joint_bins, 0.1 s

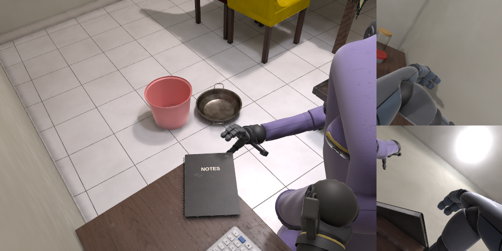R joints 13 9 -17 78 -23 59 42, 499 -86 804, 64 77 -1, 1 0 100, 83, tips 18 -8 105, 26 91 106, 7 91 106. L joints 54 -17 21 144 -70 -78 73, 403 483 1139, 79 58 -22, 60 -80 6, 83, tips 17 11 104, 26 -92 107, 7 -92 107. Torso joints 256. Camera 464 568 1608, 16 -66 -73, -98 -16 -6

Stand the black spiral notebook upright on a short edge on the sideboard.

130 126 123 126 132 124 120 176 128 129 128 128 127 128 128 127 128 128 128 128 128 128 128 128 255 128 128 128 128 128 128 128 128 128 128
